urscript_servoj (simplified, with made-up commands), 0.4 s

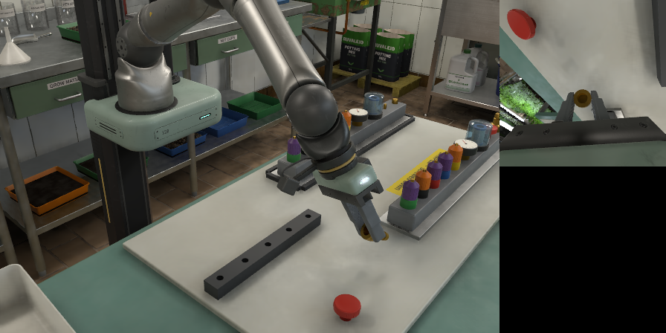R joints 3 56 -20 65 49 46 68, 781 -112 68, 43 20 -88, -86 38 -34, 29. Torso joints 530. Camera 1079 -722 542, -59 65 -48, 74 68 0
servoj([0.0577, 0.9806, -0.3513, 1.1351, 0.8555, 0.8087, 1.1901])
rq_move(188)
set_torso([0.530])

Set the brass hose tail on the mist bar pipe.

servoj([0.0297, 0.9236, -0.3457, 1.2246, 0.7598, 0.7487, 0.9530])
rq_move(255)
